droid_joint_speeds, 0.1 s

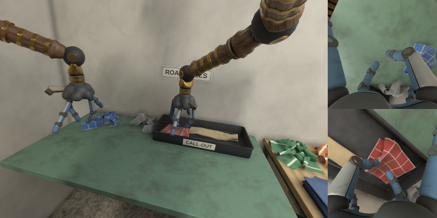R joints 19 80 -117 67 91 -61 -31, 780 -101 80, 0 0 -100, 16 99 0, 31, tips 0 -26 179, 145 0 158, 0 25 179, -144 0 159. L joints 67 83 -118 118 70 -69 -33, 537 337 139, 0 0 -100, 0 100 0, 31, tips 0 25 179, 146 0 158, 0 -25 179, -146 0 157. Torso joints 478. Base. Camera -42 -196 485, 90 22 -36, 26 -96 6

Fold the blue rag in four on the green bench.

[0.00, 0.00, 0.00, 0.00, 0.00, 0.00, 0.00, 0.85, 0.000, 0.000, 0.000, 0.000, 0.000, 0.000, 0.000, 0.000, 0.000, 0.000, 0.000, 0.000, 0.00, 0.00, 0.00, 0.00, 0.00, 0.00, 0.00, 0.84, 0.000, 0.000, 0.000, 0.000, 0.000, 0.000, 0.000, 0.000, 0.000, 0.000, 0.000, 0.000, 0.000, 0.000, 0.000, 0.00]
